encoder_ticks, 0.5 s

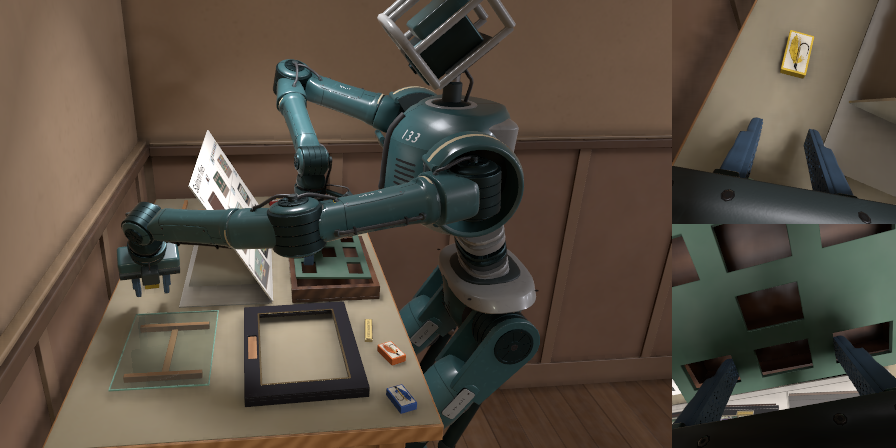R joints 109 22 -114 126 -88 68 -79, 314 -58 64, 5 -3 -100, 0 100 -3, 95. L joints 84 15 -95 46 -67 63 -54, 638 57 42, 10 -46 -88, -98 -20 -1, 43. Torso joints 350. Base. Camera 393 1146 648, -11 -91 -40, -99 11 2
3283,2294,748,3485,1044,2827,1151,95,3004,2219,967,2574,1281,2763,1434,43,350,0,0,2048

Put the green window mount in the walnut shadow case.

3280,2290,746,3486,1042,2829,1156,86,3002,2201,983,2569,1288,2734,1462,48,350,0,0,2048
